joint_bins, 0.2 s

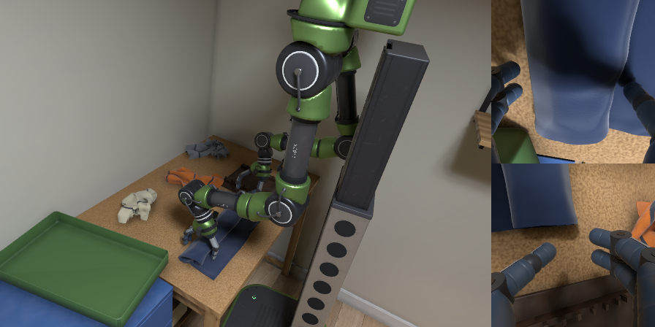R joints 4 -28 108 19 -95 -10, 301 -149 94, 44 34 -83, 90 -13 42, 32, tips 0 -25 145, 12 24 146, -12 25 147. L joints -8 -10 85 0 -109 1, 329 184 30, 11 -2 -99, -98 14 -11, 100, tips 0 59 146, 12 -58 147, -12 -58 147. Torso joints 816. Base. Camera -36 956 939, 25 -81 -52, -92 -37 13

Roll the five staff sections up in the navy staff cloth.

90 129 132 123 134 175 68 128 128 128 128 128 128 128 128 128 128 123 138 128 128 128 202 128 128 128 128 128 128 128 128 128 128 128 128 128
